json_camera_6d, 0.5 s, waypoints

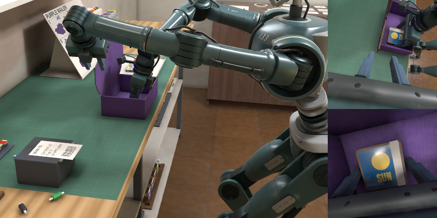R -111 -22 1498, -29 86 42, 15 -39 91, 101. L -210 -133 1287, 8 48 88, 99 7 -13, 35. Base. Camera 615, 3 -91 -41
{"right": {"position": [-0.111, -0.022, 1.498], "rotation": [-0.945, -0.326, 0.012, 0.147, -0.393, 0.908], "gripper": 0.101}, "left": {"position": [-0.210, -0.133, 1.287], "rotation": [0.121, -0.876, 0.467, 0.989, 0.068, -0.129], "gripper": 0.035}, "base": [0.000, 0.000, 0.000]}

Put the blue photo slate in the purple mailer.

{"right": {"position": [-0.097, -0.129, 1.515], "rotation": [-0.945, -0.327, 0.008, 0.146, -0.399, 0.905], "gripper": 0.101}, "left": {"position": [-0.210, -0.133, 1.287], "rotation": [0.122, -0.876, 0.466, 0.989, 0.069, -0.129], "gripper": 0.035}, "base": [0.000, 0.000, 0.000]}
